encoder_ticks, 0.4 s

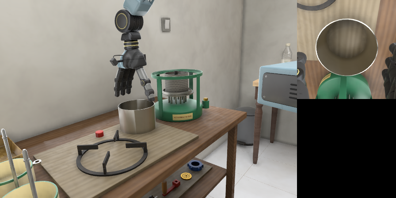R joints -27 40 0 100 0 41 11, 665 316 160, -1 -1 -100, 96 28 -1, 152, tips 0 -93 176, 30 91 178, 0 91 178, -30 91 178. Torso joints 542. Camera -122 626 358, 88 -41 -26, -44 -90 -6
1737,2500,2050,3182,2047,2518,2178,152,0,-93,176,30,91,178,0,91,178,-30,91,178,542

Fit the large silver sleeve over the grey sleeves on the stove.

1732,2508,2046,3187,2048,2499,2188,152,0,-92,176,30,90,178,0,90,178,-30,90,178,542
